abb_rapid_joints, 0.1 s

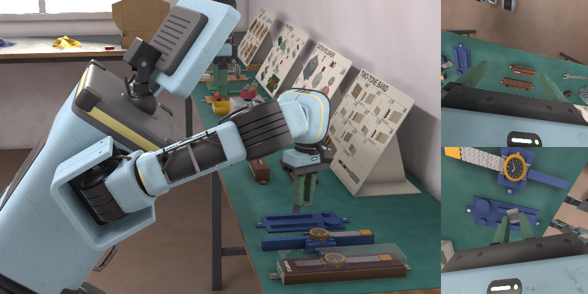R joints 155 22 -112 92 -60 81 125, 527 -94 85, -6 1 -100, -89 -46 5, 21. L joints 163 47 -77 111 131 -115 76, 371 222 287, 0 0 -100, 0 100 0, 110. Torso joints 256. Base. Camera 145 -1510 693, 12 94 -31, 99 -13 0
T_ROB_R: MoveAbsJ [155.1,22.2,-112.5,92.4,-60.2,80.7,124.7], vmax, fine, tool0;
T_ROB_R: g_MoveTo 21.3;
T_ROB_L: MoveAbsJ [163.3,47.5,-77.5,110.5,131.1,-115.2,75.6], vmax, fine, tool0;
T_ROB_L: g_MoveTo 110.0;
Set_torso [256.1];
Set_base [0.0,0.0,0.0];

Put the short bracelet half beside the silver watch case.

T_ROB_R: MoveAbsJ [153.0,28.4,-109.1,97.3,-61.7,84.5,102.3], vmax, fine, tool0;
T_ROB_R: g_MoveTo 0.0;
